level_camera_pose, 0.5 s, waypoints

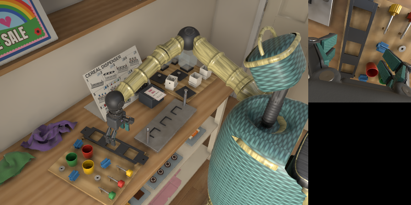R -142 1083 943, 1 100 0, -52 0 -85, 102. Base. Camera 1229, 2 67 74, 100 -3 0
R464771486501600500448500415102 B500500500

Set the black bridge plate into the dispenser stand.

R462783493500600500449500414102
